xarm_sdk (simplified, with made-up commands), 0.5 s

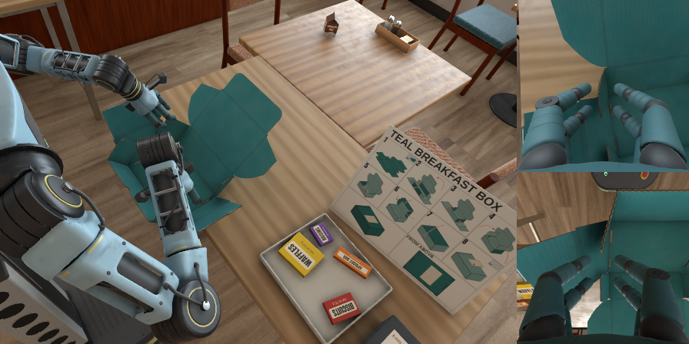R 339 -141 121, 21 1 -98, -2 100 0, 30, tips 18 -23 131, 19 23 131, -19 24 131, -19 -23 131. L 440 134 123, 52 -9 -85, -17 -99 0, 30, tips 18 23 131, 19 -23 131, -19 -23 131, -19 23 131. Base. Camera 122 -582 899, 44 41 -80, 78 -61 11
right.set_servo_cartesian([338.7, -141.3, 120.6, 179.7, 12.0, -179.1])
right.set_gripper_position(229)
right.move_thumb(18.3, -22.9, 130.9)
right.move_index(18.6, 23.4, 131.1)
right.move_middle(-18.6, 23.5, 131.1)
right.move_ring(-18.6, -22.8, 131.0)
left.set_servo_cartesian([440.4, 134.4, 123.0, -179.9, -31.9, -9.7])
left.set_gripper_position(225)
left.move_thumb(18.4, 22.6, 130.9)
left.move_index(18.6, -23.2, 130.7)
left.move_middle(-18.6, -22.8, 131.1)
left.move_ring(-18.6, 23.3, 131.1)
base.move(0.0, 0.0, 0.0)

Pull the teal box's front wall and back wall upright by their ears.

right.set_servo_cartesian([338.4, -138.6, 84.2, 179.8, 12.0, -179.1])
right.set_gripper_position(228)
right.move_index(18.6, 23.1, 131.3)
left.set_servo_cartesian([441.0, 137.7, 80.4, -180.0, -31.9, -9.6])
left.set_gripper_position(222)
left.move_thumb(18.2, 23.2, 131.7)
left.move_index(18.6, -23.3, 130.6)
left.move_middle(-18.6, -22.9, 131.1)
left.move_ring(-18.6, 23.8, 130.9)
